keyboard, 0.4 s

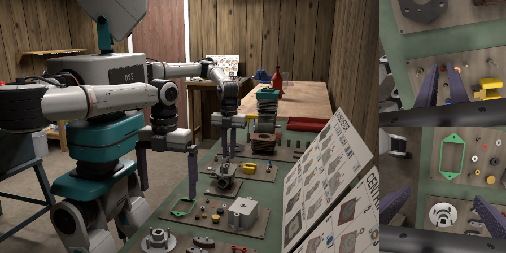R -69 384 732, 0 100 0, 93 0 -36, 128. L 140 448 1131, 0 100 0, 93 0 -36, 18. Base. Camera 480, -1 28 96, 100 3 0

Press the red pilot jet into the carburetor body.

L> f6 x18
